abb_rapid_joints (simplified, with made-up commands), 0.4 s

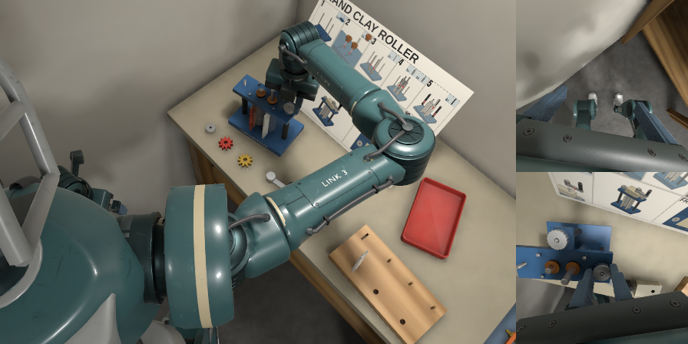R joints 89 67 -100 93 -91 79 49, 461 -397 160, 0 0 -100, -40 -91 0, 27. L joints -1 9 -41 121 1 -106 30, 295 62 22, 17 -3 -98, -21 -98 -1, 110. Torso joints 415. Base. Camera -110 -255 981, 44 -6 -89, -8 -100 3
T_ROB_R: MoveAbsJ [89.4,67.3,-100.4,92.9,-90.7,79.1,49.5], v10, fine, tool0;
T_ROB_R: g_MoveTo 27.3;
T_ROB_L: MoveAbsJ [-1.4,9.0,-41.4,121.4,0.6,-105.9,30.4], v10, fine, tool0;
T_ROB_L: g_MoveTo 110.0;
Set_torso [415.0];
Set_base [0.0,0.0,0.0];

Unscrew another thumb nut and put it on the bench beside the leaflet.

T_ROB_R: MoveAbsJ [90.6,67.0,-101.8,92.7,-90.2,78.9,-2.9], v20, fine, tool0;
T_ROB_R: g_MoveTo 21.5;
T_ROB_L: MoveAbsJ [-1.3,9.0,-41.4,121.5,0.6,-106.1,30.4], v10, fine, tool0;
Set_torso [414.1];
Set_base [0.0,-0.1,0.0];
